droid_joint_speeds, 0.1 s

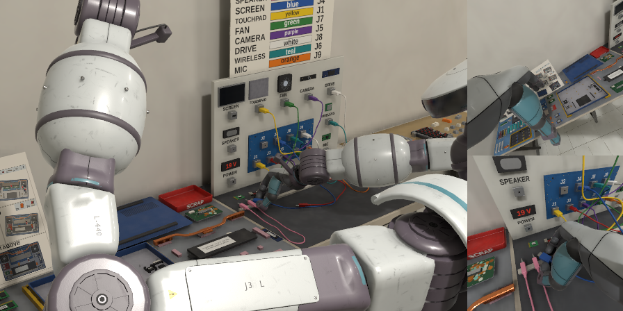R joints 103 46 -87 86 34 -47 113, 949 -231 4, 35 46 -82, 79 -62 -1, 14, tips 24 34 133, 26 82 135, 9 55 93. L joints 129 77 -55 110 86 -98 30, 609 460 482, 0 0 -100, -100 0 0, 119, tips 21 14 152, 30 -130 154, 6 -130 154. Torso joints 380. Base. Camera -397 959 887, 72 -58 -38, -63 -78 1

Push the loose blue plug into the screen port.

[0.00, 0.00, 0.00, 0.00, 0.00, 0.00, 0.00, 0.88, 0.000, 0.000, 0.000, 0.000, 0.000, 0.000, 0.000, 0.000, 0.000, 0.00, 0.00, 0.00, 0.00, 0.00, 0.00, 0.00, 0.00, 0.000, 0.000, 0.000, 0.000, 0.000, 0.000, 0.000, 0.000, 0.000, 0.000, 0.000, 0.000, 0.00]
